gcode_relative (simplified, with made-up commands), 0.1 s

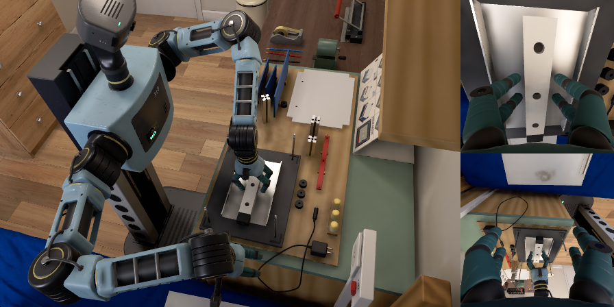R 441 -348 1005, -3 32 -95, -100 -9 0, 108, tips 19 -62 131, 19 62 131, -19 62 131, -19 -62 131. L 416 -41 850, 9 0 -100, 100 2 9, 50, tips 19 33 131, 19 -33 131, -19 -33 131, -19 33 131. Base. Camera 588 -615 1793, -23 56 -79, 96 27 -9

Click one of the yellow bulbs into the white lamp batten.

T1 G91 G1 X0.0 Y0.0 Z0.0 A0.0 B0.0 C0.0 S111.7
T2 G91 G1 X0.0 Y0.0 Z0.0 A0.0 B0.0 C0.0 S50.1
